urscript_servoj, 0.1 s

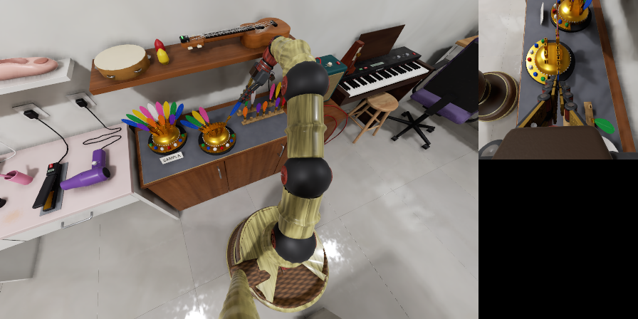R joints 17 35 16 58 33 86 -119, 726 -54 238, -4 58 -81, 100 9 2, 2. Torso joints 33. Base. Camera 44 170 809, 49 -15 -86, -29 -96 0
servoj([0.2979, 0.6099, 0.2710, 1.0089, 0.5821, 1.5084, -2.0827])
rq_move(251)
set_torso([0.033])
set_base([0.000, 0.000, 0.0000])

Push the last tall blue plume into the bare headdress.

servoj([0.2940, 0.6052, 0.2776, 1.0180, 0.5837, 1.4974, -2.0857])
rq_move(255)
set_base([0.000, 0.000, -0.0001])
